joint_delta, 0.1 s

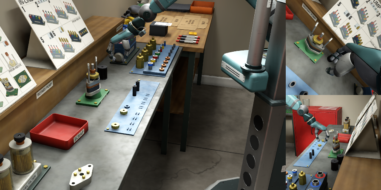R joints -66 38 94 10 -1, 314 596 952, 2 2 -100, 40 92 3, 28, tips 15 25 124, 21 68 125, 4 68 125. Torso joints 637. Base. Camera -1128 938 1472, 86 -28 -42, -29 -96 3

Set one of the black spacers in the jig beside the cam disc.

R501490581439504499t500500500i500500500m500500500 B500500500
